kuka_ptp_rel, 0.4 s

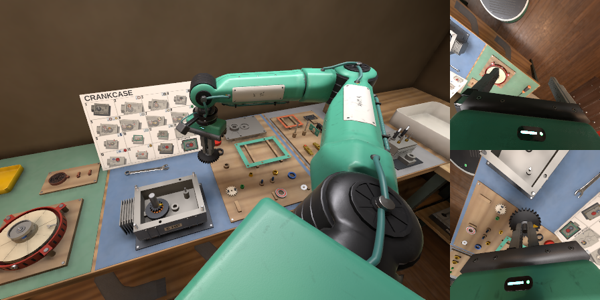R joints 101 76 -101 122 -88 89 -60, 464 -385 163, 1 -1 -100, 96 27 0, 11. L joints 151 55 -124 108 126 -99 46, 465 316 428, 0 0 -100, 0 100 0, 110. Torso joints 631. Base. Head -49 42. Camera 109 -63 598, 49 -55 -68, -75 -66 0

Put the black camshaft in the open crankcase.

R: PTP_REL {A1 0.31, A2 -5.11, A3 0.44, A4 1.99, A5 1.40, A6 -0.18, A7 -9.05}
R: GRIP(0.1)
L: PTP_REL {A1 0.11, A2 -0.08, A3 0.07, A4 -0.20, A5 0.13, A6 -0.20, A7 -0.06}
SET_torso({t1 -2.0})
